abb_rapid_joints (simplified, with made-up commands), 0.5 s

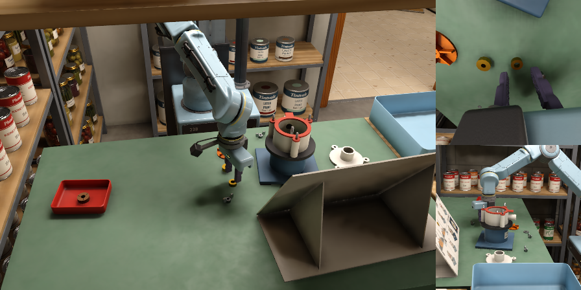R joints 26 44 43 86 -53 74 -106, 628 -2 44, 0 -1 -100, 94 35 0, 35. Torso joints 423. Base. Camera 1390 -173 721, -78 14 -61, 17 98 1
MoveAbsJ [25.6,43.9,42.7,86.3,-52.9,73.6,-106.5], v10, fine, tool0;
g_MoveTo 34.8;
Set_torso [422.6];
Set_base [0.0,0.0,0.0];

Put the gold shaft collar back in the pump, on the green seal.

MoveAbsJ [25.2,44.8,42.3,87.2,-53.1,71.6,-105.0], v10, fine, tool0;
Set_base [-0.1,-0.1,0.0];
